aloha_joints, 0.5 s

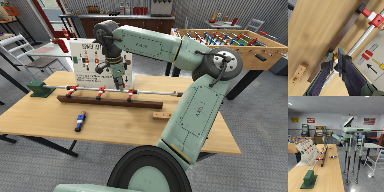R joints 38 113 -72 111 -61 97 -46, 601 170 148, -1 0 -100, 82 58 -1, 10. Torso joints 605. Base. Camera 235 8 493, 67 7 -74, 10 -99 0
[0.655, 1.976, -1.261, 1.942, -1.069, 1.694, -0.805, 0.08, 0.605, 0.000, 0.000, 0.000]

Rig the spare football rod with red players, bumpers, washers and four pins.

[0.286, 1.956, -1.383, 1.628, -1.170, 1.721, -1.092, 0.00, 0.605, 0.000, 0.000, 0.000]
